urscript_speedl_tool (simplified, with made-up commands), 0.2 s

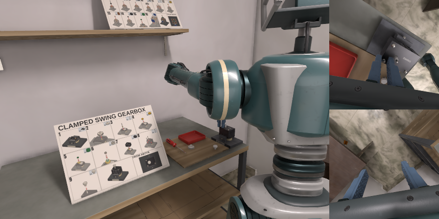R 619 352 913, 0 100 -1, -100 0 3, 70. L 289 433 1022, 0 100 1, 74 0 -67, 13. Base. Camera 530, -2 30 95, 100 6 0

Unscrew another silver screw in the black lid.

right: speedl(in_tool([0.000, 0.000, 0.000, 0.00, 0.00, 0.00]), a=5)
right: rq_move(93)
left: speedl(in_tool([0.000, 0.000, 0.000, 0.01, -0.02, 2.12]), a=5)
left: rq_move(225)
set_base([0.000, 0.000, 0.00])
